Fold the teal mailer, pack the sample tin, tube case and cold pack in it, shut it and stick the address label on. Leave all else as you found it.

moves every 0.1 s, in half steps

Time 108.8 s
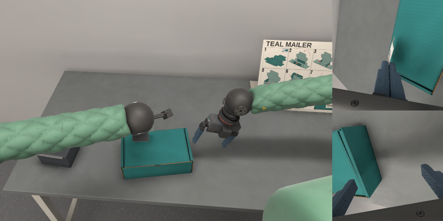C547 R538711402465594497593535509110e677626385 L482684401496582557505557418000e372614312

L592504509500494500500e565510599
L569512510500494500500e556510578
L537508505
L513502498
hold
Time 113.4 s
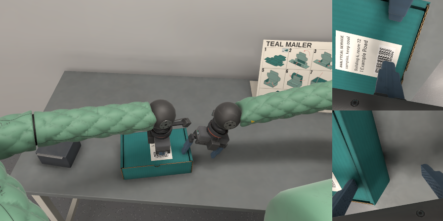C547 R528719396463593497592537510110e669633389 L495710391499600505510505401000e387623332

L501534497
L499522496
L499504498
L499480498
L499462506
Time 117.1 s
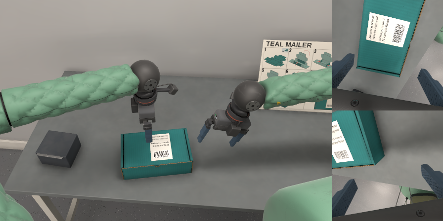C547 R540692389467594497594534509110e682617382 L484680397499600503510503401110e381608325

hold
hold
hold
hold
L501496497
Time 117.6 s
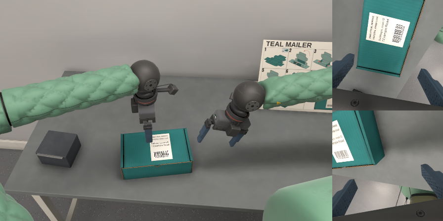C547 R540692389467594496594534509110e682617382 L484680397499600503510503401110e381608325

hold
hold
L501498497
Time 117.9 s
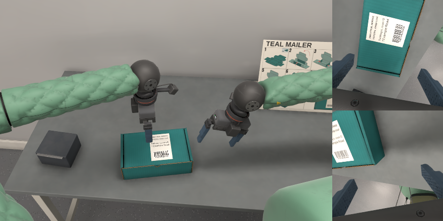C547 R540692389467594496594534509110e682617382 L484680397499600503510503401110e381608325

done
